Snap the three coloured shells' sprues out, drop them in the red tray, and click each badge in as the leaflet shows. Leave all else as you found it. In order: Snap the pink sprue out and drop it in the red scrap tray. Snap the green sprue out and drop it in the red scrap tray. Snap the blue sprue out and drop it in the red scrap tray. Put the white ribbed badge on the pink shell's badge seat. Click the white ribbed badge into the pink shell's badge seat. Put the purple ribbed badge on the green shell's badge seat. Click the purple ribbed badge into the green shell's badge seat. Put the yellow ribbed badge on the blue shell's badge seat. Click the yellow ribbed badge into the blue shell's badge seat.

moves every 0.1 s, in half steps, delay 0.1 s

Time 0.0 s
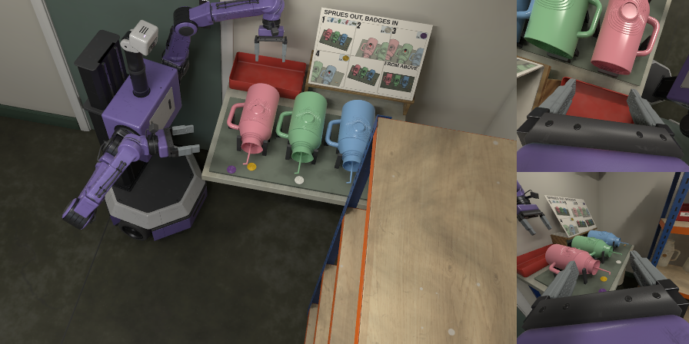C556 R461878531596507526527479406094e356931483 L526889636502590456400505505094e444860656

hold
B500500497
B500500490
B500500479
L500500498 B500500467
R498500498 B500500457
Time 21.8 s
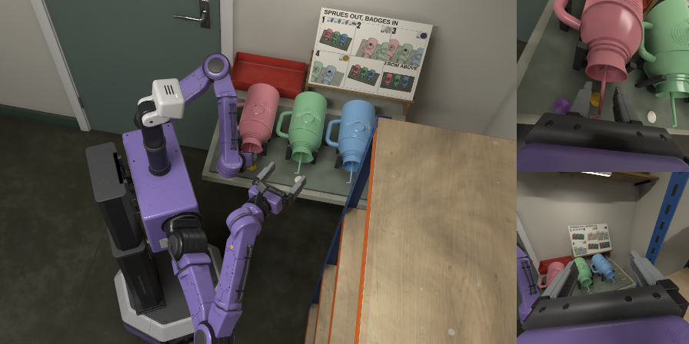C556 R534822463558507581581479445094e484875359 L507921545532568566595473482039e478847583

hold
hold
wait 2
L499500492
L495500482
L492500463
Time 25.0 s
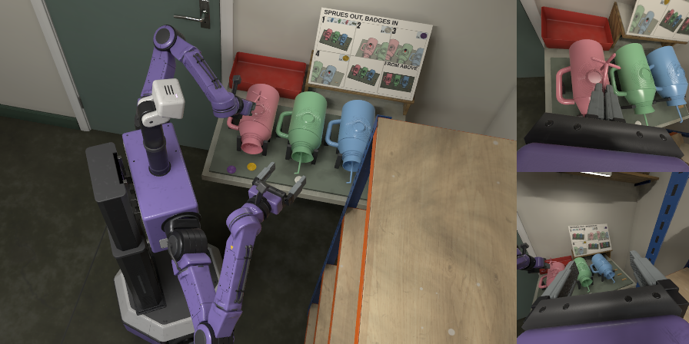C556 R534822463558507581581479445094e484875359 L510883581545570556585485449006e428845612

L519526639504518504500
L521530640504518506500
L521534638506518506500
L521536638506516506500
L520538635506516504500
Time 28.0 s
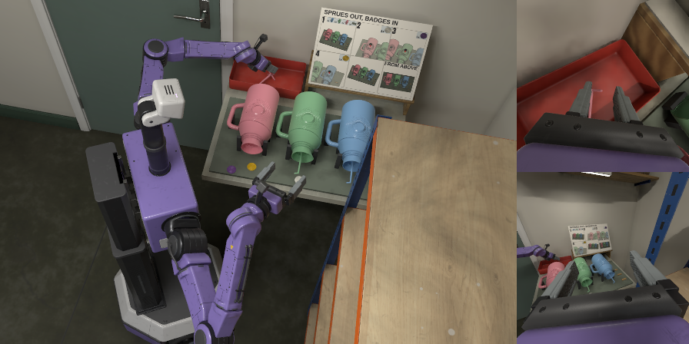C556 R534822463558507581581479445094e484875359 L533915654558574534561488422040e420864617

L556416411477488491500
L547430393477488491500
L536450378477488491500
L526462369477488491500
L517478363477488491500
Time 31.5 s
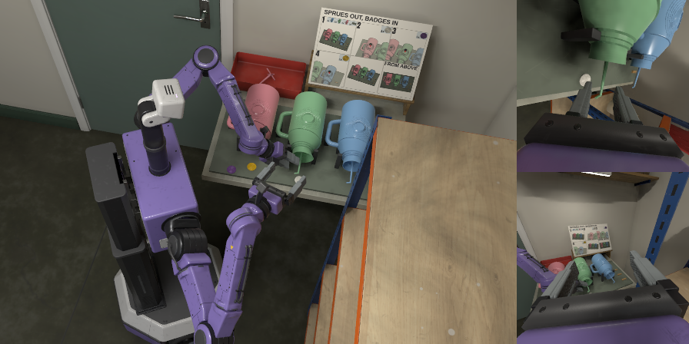C556 R534822463558507581581479445094e484875359 L548915532573568505568428487040e467853598

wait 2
L518518501
L538534502
L550546505
L548544505
L532530504
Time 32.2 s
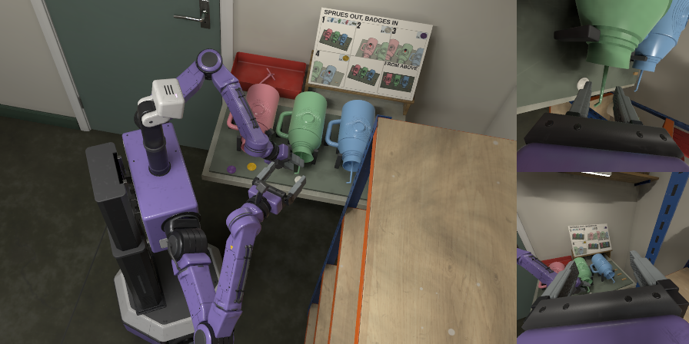C556 R534822463558507581581479445094e484875359 L555921533573568505568428487040e471857596

hold
L504504500
L500500500500500500460
hold
hold
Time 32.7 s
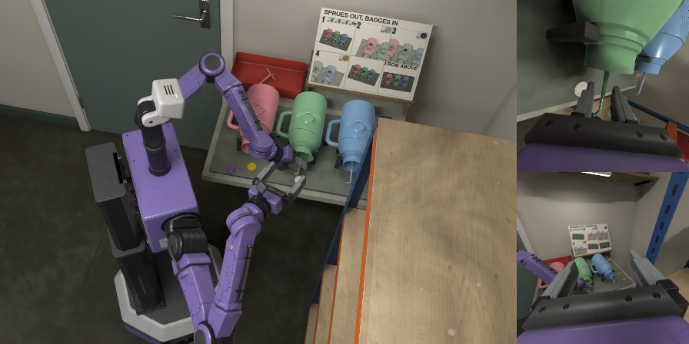C556 R534822463558507581581479445094e484875359 L557923533573568505568428487007e472858596

hold
L500500498
L499500492
L497500480
L494500464
L489498445
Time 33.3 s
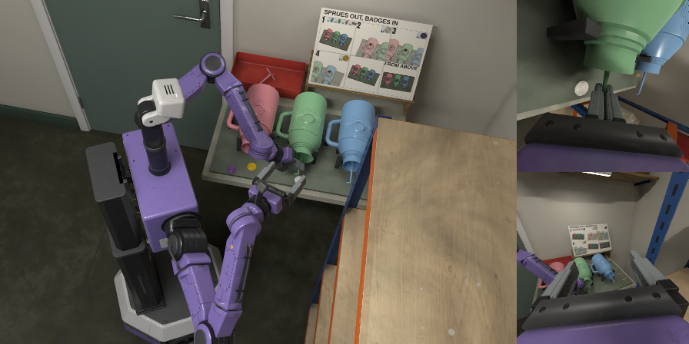C556 R534822463558507581581479445094e484875359 L557923531573568505568428487006e473858594

L488498435
L486500433
L491500451
hold
L499500492498500500500
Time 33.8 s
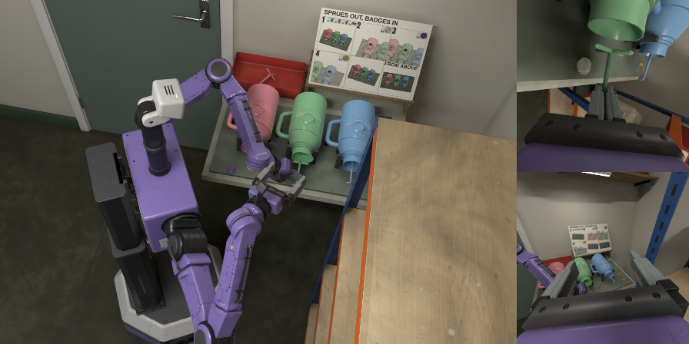C556 R534822463558507581581479445094e484875359 L554923519573568505568428486006e479857587

L498500500
hold
hold
L472482498506504500500
L442464500512508503500
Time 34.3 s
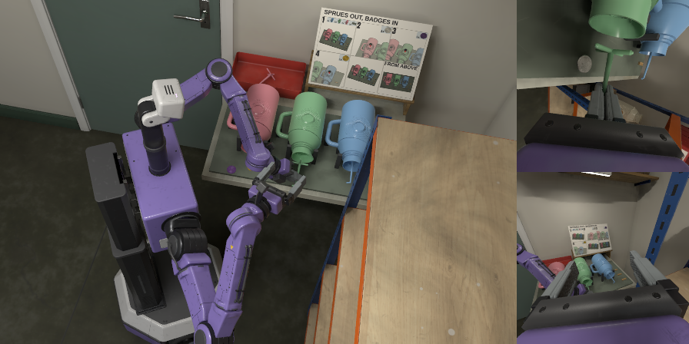C556 R534822463558507581581479445094e484875359 L554923520573568505568428486006e478857588

L411444510518510503500
L398434526522512503500e444428529
L403430550524514504500
L417432573524514504500
L440440598524514506500
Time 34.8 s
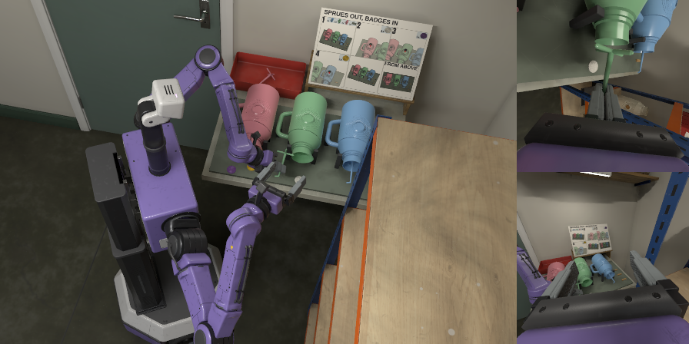C556 R534822463558507581581479445094e484875359 L535910526573568508567432470006e466845595

L461448618524514506500
L482458629526514504500
L498464634526516504500
L507470637524514504500
L511472637524514504500
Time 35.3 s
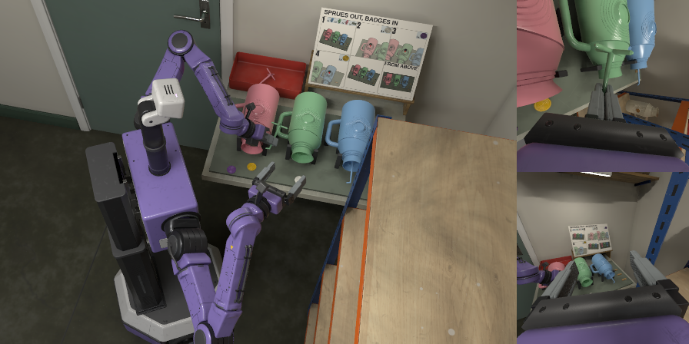C556 R534822463558507581581479445094e484875359 L531901552572568512564441452006e441846610

L511474639524514504500
L511476639524514504500
L511478639524514504500
L511480637524514504500
L511484637524514504500
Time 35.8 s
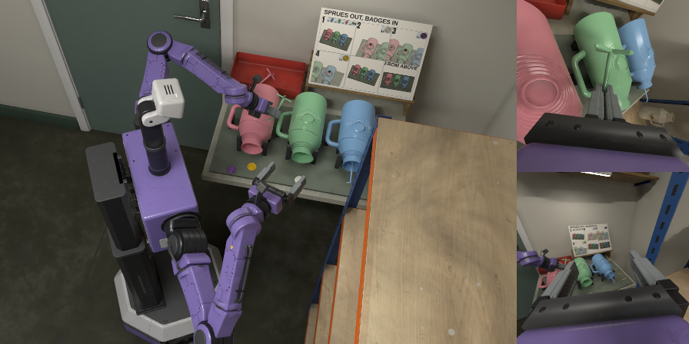C556 R534822463558507581581479445094e484875359 L534896580572568516560452436006e423855615

L511488639524514504500
L511492639524514504500
L511498641524516504500
L511502639524516502500
L511508639526516502500
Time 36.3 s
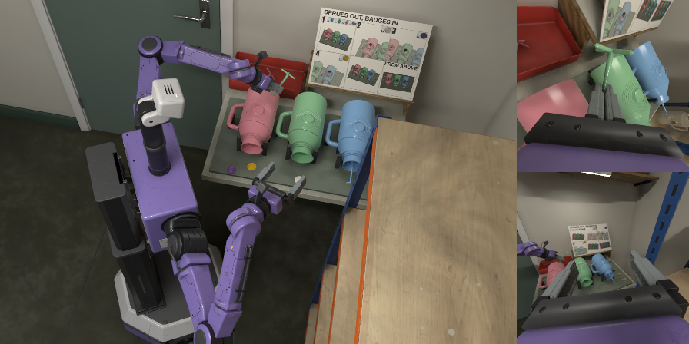C556 R534822463558507581581479445094e484875359 L536894609572567519553465423006e415862617

L511518637526514502500
L512528635524514504500
L510542631524514504500
L510554625524514504500
L509574613524514502500
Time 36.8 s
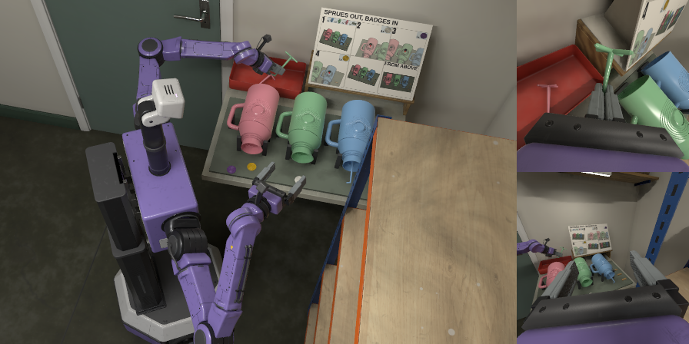C556 R534822463558507581581479445094e484875359 L539901637573565522545480413006e415864617

L508590599524514502500
L507606577524514502500
L504614556524514504500
L504606532520512503500
L501586516516510501540
